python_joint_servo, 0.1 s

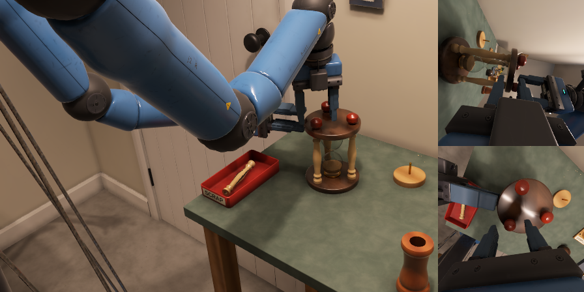R joints -19 31 78 0 -108 146, 589 -44 186, 1 0 -100, 80 -60 1, 55. L joints 0 16 54 100 -65 -22, 601 20 147, 45 -89 0, 0 0 100, 29. Torso joints 787. Base. Camera -96 -718 718, 46 72 -52, 79 -60 -12
right.servo_j([-0.326, 0.550, 1.355, 0.000, -1.888, 2.543])
right.gripper.move(0.055)
left.servo_j([0.007, 0.275, 0.946, 1.739, -1.140, -0.387])
left.gripper.move(0.029)
torso.move(0.787)
base.move(0.000, 0.000, 0.000)

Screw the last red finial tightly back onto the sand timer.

right.servo_j([-0.286, 0.457, 1.574, -0.011, -1.916, 2.546])
right.gripper.move(0.087)
left.servo_j([0.089, 0.205, 1.078, 1.682, -1.206, -0.307])
left.gripper.move(0.069)
